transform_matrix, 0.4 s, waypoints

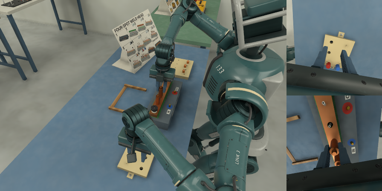R 353 25 124, 0 0 -100, -100 0 0, 22. L 329 402 121, 0 1 -100, 100 1 0, 35. Base. Camera 184 723 736, 26 -69 -68, -94 -35 -1
right matrix: 0.002 -1.000 -0.003 0.353 -1.000 -0.002 0.002 0.025 -0.002 0.003 -1.000 0.124; gripper: 0.022
left matrix: -0.006 1.000 -0.003 0.329 1.000 0.006 0.011 0.402 0.011 -0.003 -1.000 0.121; gripper: 0.035
base: 0.000 0.000 0.000

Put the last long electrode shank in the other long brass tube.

right matrix: 0.001 -1.000 -0.003 0.353 -1.000 -0.001 0.003 0.025 -0.003 0.003 -1.000 0.113; gripper: 0.000
